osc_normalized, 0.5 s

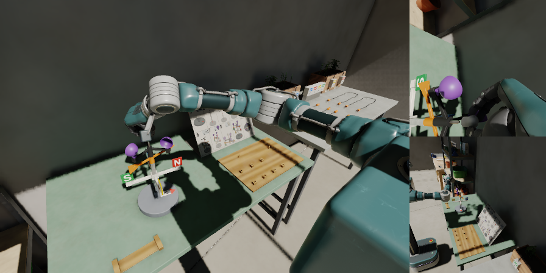R 630 117 335, 35 -31 -88, 73 68 6, 14, tips 14 30 124, 24 59 125, 6 59 125, -10 41 60, -22 40 55. Base. Camera 88 270 683, 67 -49 -56, -58 -81 2

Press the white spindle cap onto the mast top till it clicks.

[-0.007, -0.001, -0.053, 0.007, -0.012, -0.014, 0.99, 0.000, 0.000, 0.000, 0.000, 0.000, 0.000, 0.000, 0.000, 0.000, 0.000, 0.000, 0.000, 0.000, 0.000, 0.000, 0.000, 0.000, 0.000]
